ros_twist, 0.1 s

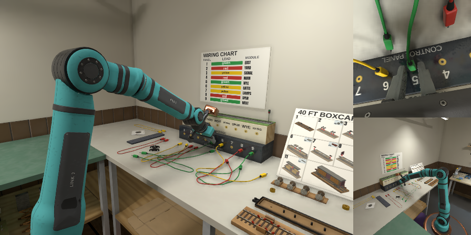R 749 -392 53, 59 -38 -71, 54 84 0, 21. Camera -335 -447 417, 95 22 -21, 22 -97 0

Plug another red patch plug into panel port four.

twist: {linear: {x: -0.030, y: 0.024, z: 0.050}, angular: {x: -0.05, y: -0.09, z: 0.01}}
gripper: {position: 0.021}
